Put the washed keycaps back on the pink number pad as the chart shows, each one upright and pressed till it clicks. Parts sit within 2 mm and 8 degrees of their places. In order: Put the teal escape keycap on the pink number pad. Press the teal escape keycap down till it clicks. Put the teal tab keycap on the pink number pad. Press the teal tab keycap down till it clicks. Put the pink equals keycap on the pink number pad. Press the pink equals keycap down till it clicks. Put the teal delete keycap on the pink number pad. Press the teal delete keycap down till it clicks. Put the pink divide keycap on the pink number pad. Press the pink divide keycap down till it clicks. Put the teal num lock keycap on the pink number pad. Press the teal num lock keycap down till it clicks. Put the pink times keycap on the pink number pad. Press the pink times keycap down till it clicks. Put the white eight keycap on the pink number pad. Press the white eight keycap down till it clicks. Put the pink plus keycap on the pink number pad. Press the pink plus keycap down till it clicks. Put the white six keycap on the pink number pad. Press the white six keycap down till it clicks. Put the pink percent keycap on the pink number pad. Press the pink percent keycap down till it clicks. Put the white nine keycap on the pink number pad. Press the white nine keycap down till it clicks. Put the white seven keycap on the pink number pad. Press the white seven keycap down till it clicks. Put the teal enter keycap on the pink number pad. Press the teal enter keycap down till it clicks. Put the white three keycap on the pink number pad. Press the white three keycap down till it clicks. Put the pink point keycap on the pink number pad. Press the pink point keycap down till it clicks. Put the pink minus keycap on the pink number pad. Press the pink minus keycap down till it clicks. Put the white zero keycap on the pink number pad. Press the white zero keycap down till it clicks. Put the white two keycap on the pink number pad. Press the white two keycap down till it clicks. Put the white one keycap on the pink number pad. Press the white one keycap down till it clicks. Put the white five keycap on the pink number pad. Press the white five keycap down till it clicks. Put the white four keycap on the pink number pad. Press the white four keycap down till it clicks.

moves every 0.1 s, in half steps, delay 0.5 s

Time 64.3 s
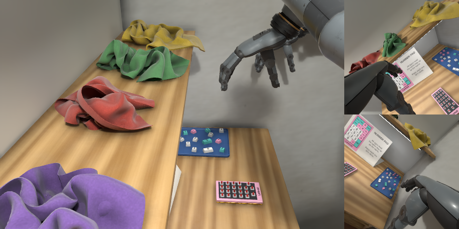C528 R588602528500600499401500515096t517487622i529606624m506607625r482607621e699578523 L543574430501600499599499484096t517513622i529394623m506393625r482393621e567536336

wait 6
R498504501500502500500
R497516503499506498500e495514497
R494532505499512498500e491528492
R490548506497518497500e485540489
R484562503497522497500e480548486
R479570491497522497500e474556482
R473574478500522497500e469560479
R466572463502520499500e462562477
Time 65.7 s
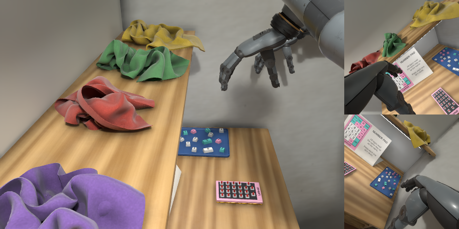C528 R587607529501600498402502522096t517487622i529606623m506607625r482607621e698581522 L543574430500600499599499484096t517513622i529394623m506393625r482393621e567536336

R461568452502518499500e459560474
R461558442501516502500e458554473
R461546439503512503500e459546474
R465534438504506505500e464538476
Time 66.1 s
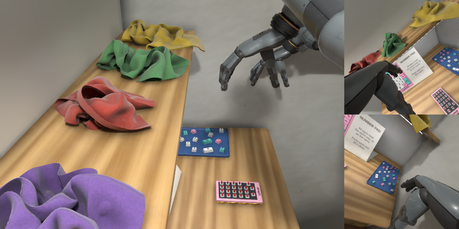C528 R582622526503600497407504538096t517487622i529606623m506607625r482607621e692593519 L543574430500600499599499484096t517513622i529394623m506393625r482393621e567536336

R472522445504504505500e470530481
R479514460504504505500
R488506476
hold
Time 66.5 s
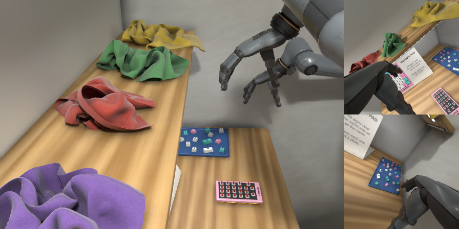C528 R575633515503600497412504547096t517487622i529606623m506607625r482607621e683604513 L543574430501600499599499484096t517513622i529394623m506393625r482393621e567536336

hold
hold
hold
B500500501
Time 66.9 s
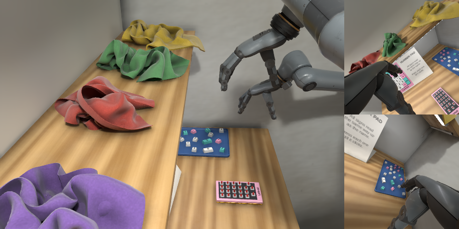C528 R570636506500600500413500549096t517487622i529606623m506607625r482607621e678609510 L543574430501600499599499484096t517513622i529394623m506393625r482393621e567536336

B500500509
B501500523
R499500498 L500500497 B502500540
B503500553
R496500495 L498500494 B504500563
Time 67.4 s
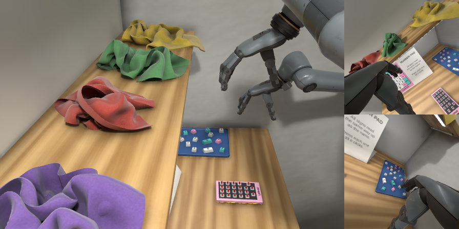C528 R570636506500600500413500549096t517487622i529606623m506607625r482607621e678609510 L543574430501600499599499484096t517513622i529394623m506393625r482393621e567536336

R499500496500498500500 L499500496 B504500569
R501500497 B504500572
B504500572
B504500569
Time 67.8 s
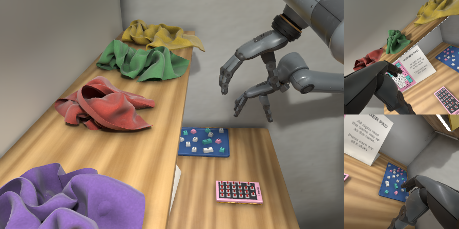C528 R560636496500600500408500540096t517487622i529606623m506607625r482607621e667609511 L541574418500600499600499494096t517513622i529394623m506393625r482393621e574536327

B503500562
B503500552
R501500502 B502500538
B501500523
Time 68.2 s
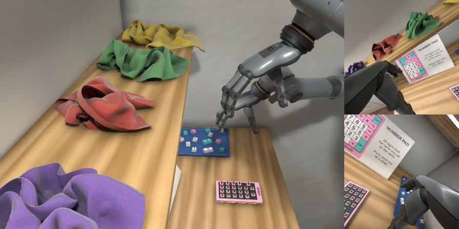C528 R544636475500600500402500522096t517487622i529606623m506607625r482607621e644609509 L540574394501600500599499512096t517513622i529394623m506393625r482393621e592536309

R501500504 B501500509
R501500506500502500500 L499498506
hold
hold
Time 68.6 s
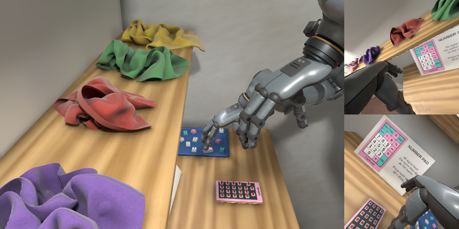C528 R533636453500600500400500504096t517487622i529606623m506607625r482607621e627609504 L543574372501600500596499529096t517513622i529394623m506393625r482393621e608536299

hold
hold
hold
hold
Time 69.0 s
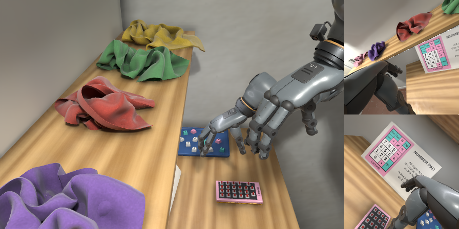C528 R532636450500600500400500502096t517487622i529606623m506607625r482607621e625609504 L544574369501600500595499532096t517513622i529394623m506393625r482393621e609536298

hold
Rm500498500
Rm500481499r501490501
Rm500456486r504458495
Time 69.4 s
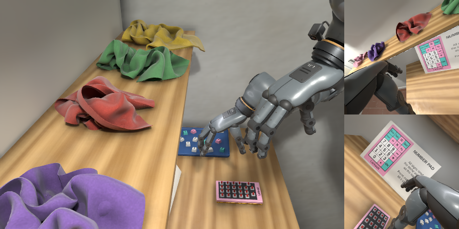C528 R532636450500600500400500502096t517487622i529606623m506607625r482607621e625609504 L544574370501600500595499532096t517513622i529394623m506393625r482393621e609536298

Ri500499500m500445464r505437468
Rm500460458r503450449
Rm500483470r501479455
Rr500497478
Rm500499494r500500492
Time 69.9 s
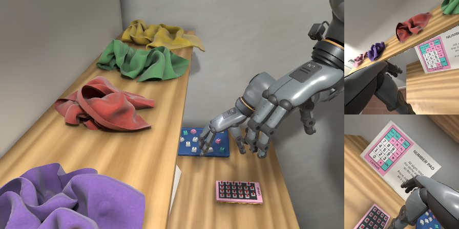C528 R532636450500600500400500502085t517487622i529606624m506572617r485576620e625609504 L544574370501600500595499532096t517513622i529394623m506393625r482393621e609536298

Ri500499501m500500496
R499496506500504500500t500506502i499489502m500500497
R501490514500510500500t500511502i498484502
R500484535500522500500t500512501i499487500
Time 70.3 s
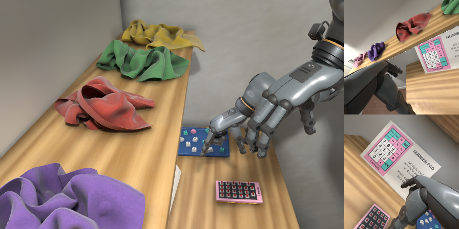C528 R532636450500600500400500502071t517487622i529605624m506544579r487540569e625609504 L544574370501600500595499532096t517513622i529394623m506393625r482393621e609536298

R497482562500536500500t500512500i499491499
R498484591500550500500t500510500i499490500
R497490615500562500500t500512500i499488500
R495498628500568500500t500512500i499488500e515506493
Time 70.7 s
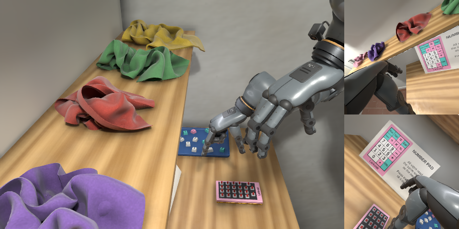C528 R532635451500600500400500506060t517493624i528594626m506544575r487540566e626609504 L544574370501600500595499532096t517513622i529394623m506393625r482393621e609536298

R494506632502568500500t500510500i499488500e505506493
R494514630502568500500t500509500i499488500e495508489
R496522628502568500500t500507500i500494500e487510487
R495528624502570500500t500509500i500496500e477510487
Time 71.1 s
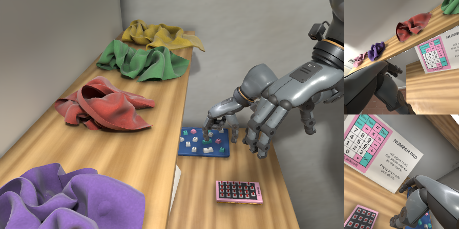C528 R531632469500600499408500540038t517507624i527580625m506544575r487540566e630611502 L544574370501600500595499532096t517513622i529394623m506393625r482393621e609536298

R495536618502570500500t500499500i500498500e468510485
R495548608502568500500t500506498i499490497m500500498r500500499e461510482
R495558597502568500500t500503500i500499500m500500499r500500501e454510479
R496560577502562500500t500505500r500500501e451508480
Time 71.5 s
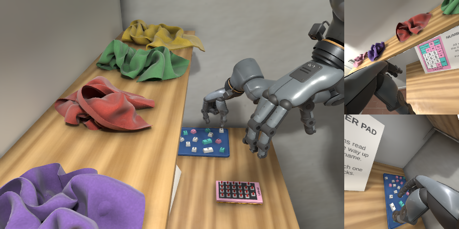C528 R530635497500600499439501579019t517519624i525566625m506544575r487540566e629613499 L544574370501600500595499532096t517513622i529394623m506393625r482393621e609536298

R498556554502554500500m500500501
R499546531502540502500t500507498i499494498m500500499r500500499
R499530515502526502500t500501500i500501500m500500501r500500499
R499516506502514500500
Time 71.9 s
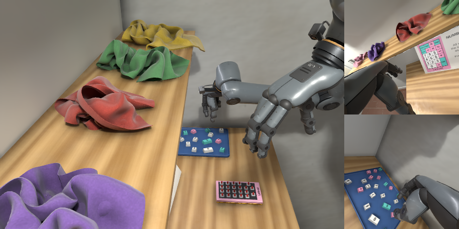C528 R529645521500600499486501599011t517525623i525560624m506544574r487540566e621615496 L544574370501600500595499532096t517513622i529394623m506393625r482393621e609536298

Rm500500501
Rr500500501
hold
hold
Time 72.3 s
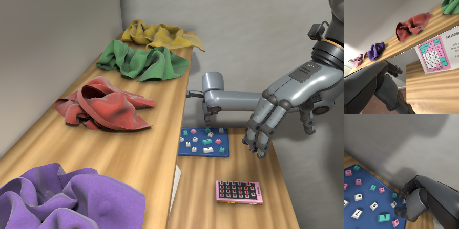C528 R529655529500600500519500598007t517529623i525562624m506544575r487540566e614616492 L544574370501600500595499532096t517513622i529394623m506393625r482393621e609536298

R489496505500494500500
R471488508500486500500
R436490516500468500500
R393500524500448500500
R375520530500438500500
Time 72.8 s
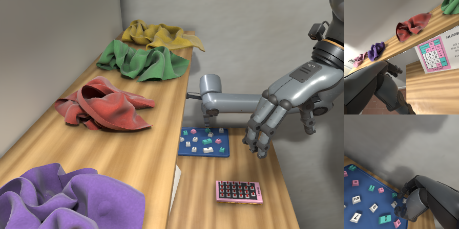C528 R529655530500600500520500598010t517528624i525565625m506544575r487540567e613616491 L544574370501600500595499532096t517513622i529394623m506393625r482393621e609536298

R381542528500436502500
R415548521500446502500
R453538510500462502500
R482522504499478504500
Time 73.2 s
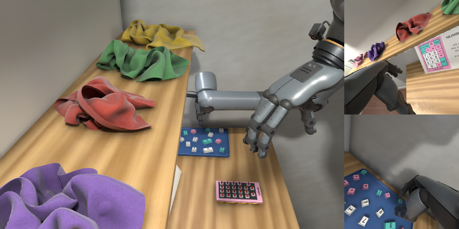C528 R511654534501600500491500600010t517528624i525565625m506544575r487540567e605612494 L544574370501600500595500532096t517513622i529394623m506393625r482393621e609536298

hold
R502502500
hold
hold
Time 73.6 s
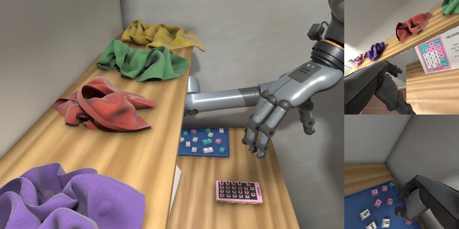C528 R496663538502600500460501591010t517528624i525565625m506544575r487540567e594606495 L544574370501600500595499532096t517513622i529394623m506393625r482393621e609536298

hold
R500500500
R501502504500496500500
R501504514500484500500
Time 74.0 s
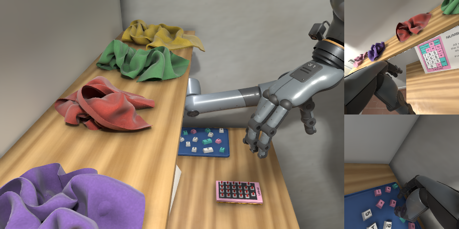C528 R496664538500600500456500590010t517528624i525565625m506544575r487540567e595606496 L544574370501600500595499532096t517513622i529394623m506393625r482393621e609536298

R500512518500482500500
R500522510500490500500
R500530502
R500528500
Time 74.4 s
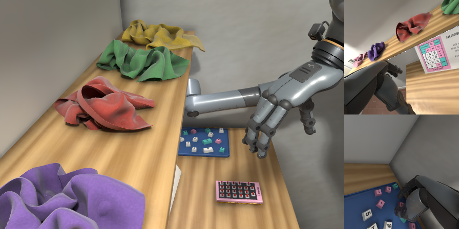C528 R496664538500600500454500589010t517528624i525565625m506544575r487540567e595606496 L544574370501600500595499532096t517513622i529394623m506393625r482393621e609536298

R500518498
R500508498
hold
hold
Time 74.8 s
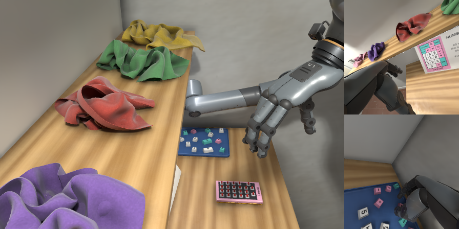C528 R496669541500600500448500585010t517528624i525565625m506544575r487540567e595606496 L544574370501600500595499532096t517513622i529394623m506393625r482393621e609536298

R500502500
R500504500
hold
hold
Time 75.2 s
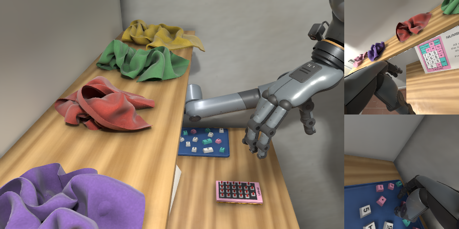C528 R496671540500600500448500585010t517528624i525565625m506544575r487540567e594606495 L544574370501600500595499532096t517513622i529394623m506393625r482393621e609536298

hold
R502502500
R502506500
hold
hold
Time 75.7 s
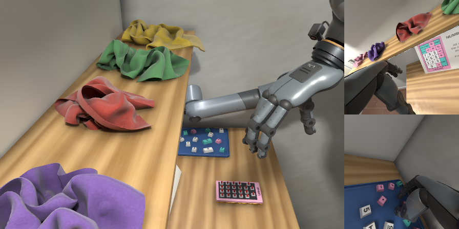C528 R496672540500600500448500585010t517528624i525565625m506544575r487540567e594606495 L544574370501600500595499532096t517513622i529394623m506393625r482393621e609536298

hold
R500506500
Rt500501500
R500508500
hold
Rt500501500
hold
R500506502
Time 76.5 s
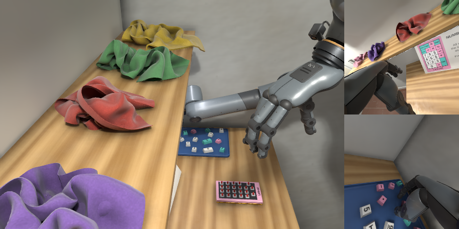C528 R496672540500600500448500585010t517528624i525565625m506544575r487540567e594606495 L544574369501600500595499532096t517513622i529394623m506393625r482393621e609536298

R503502505t500501500
R504496507500498500500
R502494508
R501494506
R500494502
Rt500499500
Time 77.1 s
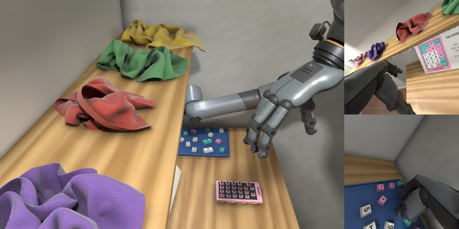C528 R496672541500600500448500585010t517528624i525565625m506544575r487540567e594606495 L544574369501600500595499532096t517513622i529394623m506393625r482393621e609536298

hold
hold
R500486500e504494509
R500470500e507492515
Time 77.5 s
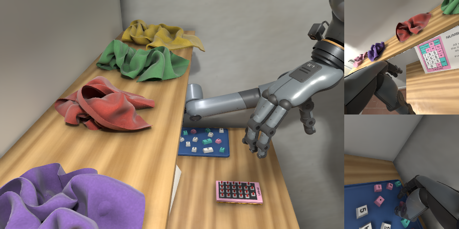C528 R496671542500600500447500585009t517529624i525565625m506544575r487540567e595606496 L544574370501600500595499532096t517513622i529394623m506393625r482393621e609536298

R502454500e510494516
R502448500e510494516
R500456500
R500470500
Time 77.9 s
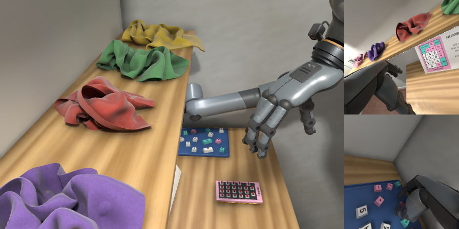C528 R496670542500600500447500585010t517528624i525565625m506544575r487540567e595605497 L544574370501600500595499532096t517513622i529394623m506393625r482393621e609536298

R500484502
hold
hold
hold
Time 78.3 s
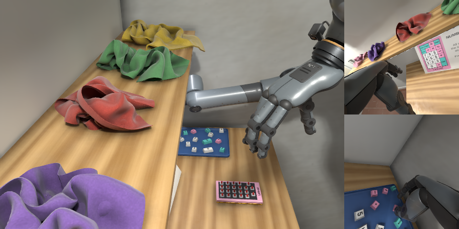C528 R496660542499600500447500585010t517528624i525565625m506544575r487540567e598604500 L544574370501600500595499532096t517513622i529394623m506393625r482393621e609536298

R501500496
R504504489500506500500
R509510477498514500500e502518481
R516514462494522501500e502530465
R525518447492532502500e508540451
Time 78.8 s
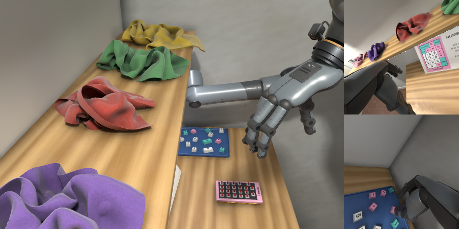C528 R496658542500600500447500585010t517528624i525565625m506544575r487540567e598604501 L544574370501600500595499532096t517513622i529394623m506393625r482393621e609536298

R538520438492542502500e509544439
R551518435494550501500e512548426
R564516437494558501500e514546417
R576514438496566499500e517542410
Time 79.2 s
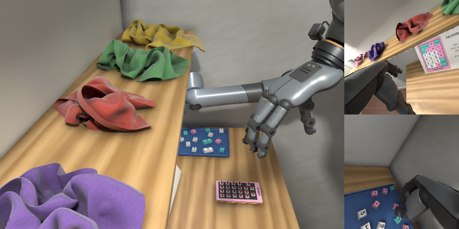C528 R498660537499600498455502589010t517528624i525565625m506544575r487540567e598607497 L544574370501600500595499532096t517513622i529394623m506393625r482393621e609536298

R589510439499568496500e516534406
R596506442503568493500e519526408
R597504448504564491500e518518416
R590502453504556491500e517512427
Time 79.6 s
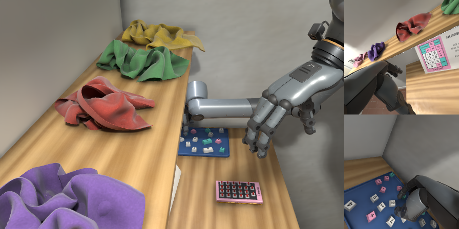C528 R508664524495600493490506599010t517528624i525565625m506544575r487540567e602617482 L544574370501600500595499532096t517513622i529394623m506393625r482393621e609536298

R576500463504546491500e513506440
R558498473504534491500e509502457
R533498482505520493500
R513500493
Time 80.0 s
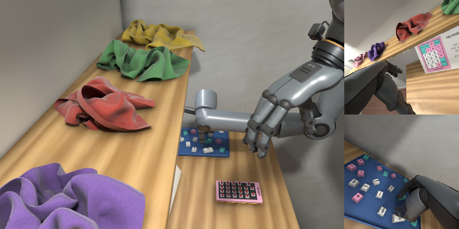C528 R531665511495600497543505590010t517528624i525565625m506544575r487540567e606623462 L544574369501600500595499532096t517513622i529394623m506393625r482393621e609536298

R502500500500502498500
hold
R500500500
R500502500
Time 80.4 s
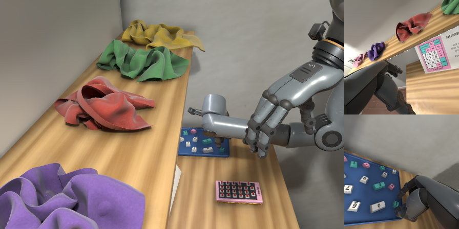C528 R541665505499600500561500579010t517528624i525565625m506544575r487540567e609624453 L544574370501600500595499532096t517513622i529394623m506393625r482393621e609536298

R501510504
R500518508500502500500
R500524508
R499524504
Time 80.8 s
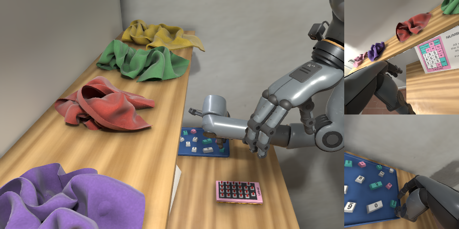C528 R541665506500600500562500579010t517528624i525565625m506544575r487540567e609624453 L544574370501600500595499532096t517513622i529394623m506393625r482393621e609536298

R500516500
hold
hold
hold
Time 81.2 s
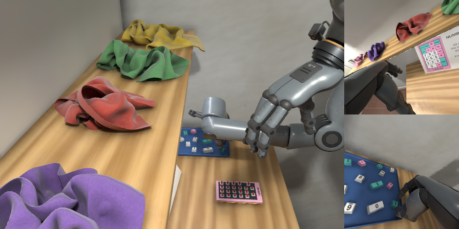C528 R541669507500600500562500578010t517528624i525565625m506544575r487540567e608624453 L544574370501600500595499532096t517513622i529394623m506393625r482393621e609536298

Rt500503500i500497500
Rt500505500i499495500
Rt500505500i499494500
Rt500505500i499494500
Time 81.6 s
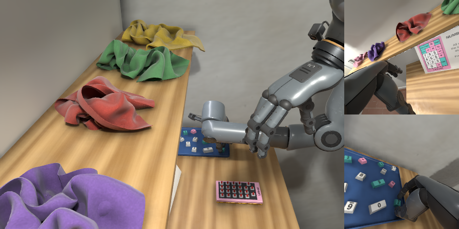C528 R541671507500600500562500578010t517528624i525565625m506544575r487540567e608624453 L544574370501600500595499532096t517513622i529394623m506393625r482393621e609536298

Rt500504500i499494500
Rt500500499i500498499
Rt501501499i500497498m500500499r500500499
Rt501502499i500498499m500500498r500500498
Rt501504500i500497500m500500498
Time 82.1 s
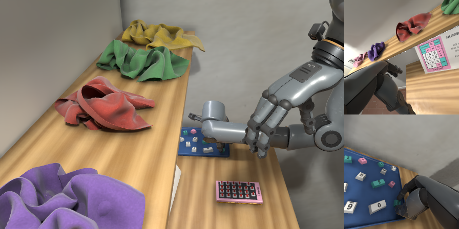C528 R541671507500600500562500578002t517533624i525559625m506544575r487540567e609624453 L544574370501600500595499532096t517513622i529394623m506393625r482393621e609536298

Rm500500498r500500498
R500496500t500503500i500497499
R500488500
R500478500
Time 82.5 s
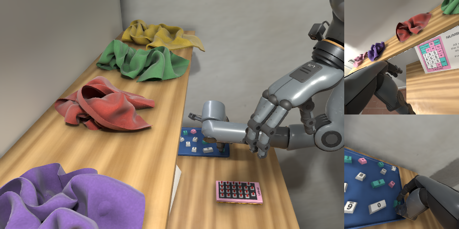C528 R541671507500600500562500578002t517532623i524557625m506544574r487540566e609624453 L544574370501600500595499532096t517513622i529394623m506393625r482393621e609536298

R500480498500492500500t500502499i500498499
R501486494500484500500
R499488488500468500500t500502500i500500501m500500503r500500502e535506509
R497484478500452500500t500503501i500498501e555510525
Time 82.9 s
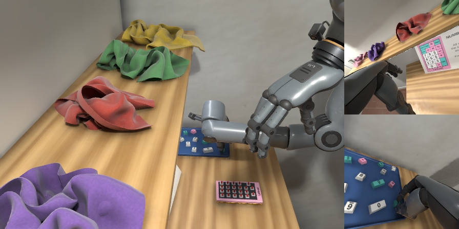C528 R541669507500600500562500578000t517534624i524556625m506544572r487540564e608624453 L544574370501600500595499532096t517513622i529394623m506393625r482393621e609536298

R497482466500438500500i500497501r500500502e567510526
R495484458500428500500t500505500i500496500e572508519
R492486453500424500500t500503499i500496499m500500499e574502539
R493490461500440500500t500503499i500496499m500500498r500500499e559496555
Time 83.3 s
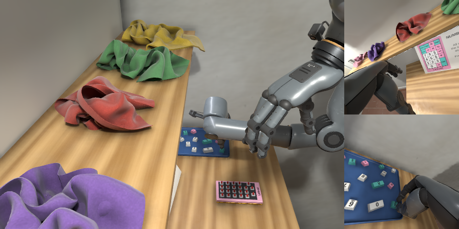C528 R541666505500600500552500586000t517536623i524554624m506544573r487540565e612625454 L544574370501600500595499532096t517513622i529394623m506393625r482393621e609536298

R498496482498472500500r500500498e528496535
Rt501503499m500500498
hold
hold
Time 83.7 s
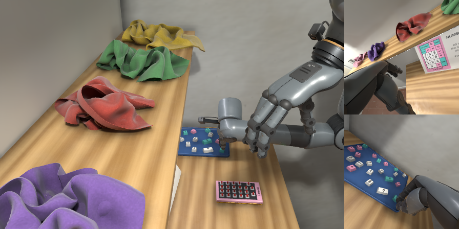C528 R539662497500600501503499600000t517540624i524552625m506544575r487540567e627627460 L544574370501600500595499532096t517513622i529394623m506393625r482393621e609536298

hold
hold
hold
hold
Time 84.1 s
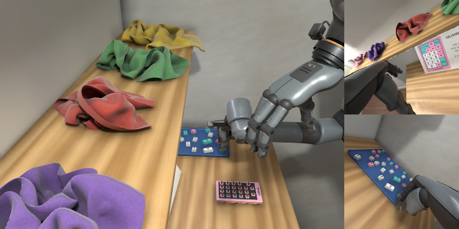C528 R539662494500600500490500600000t517540624i524551625m506544572r487540565e631626465 L544574370501600500595499532096t517513622i529394623m506393625r482393621e609536298

R500486500e500498516
R500474500t500499500i500502500m500500501e498496529
R500478500t500493500i501510501m500500502r500500501e499496523
Rt500489500i501514501m500500503r500500502
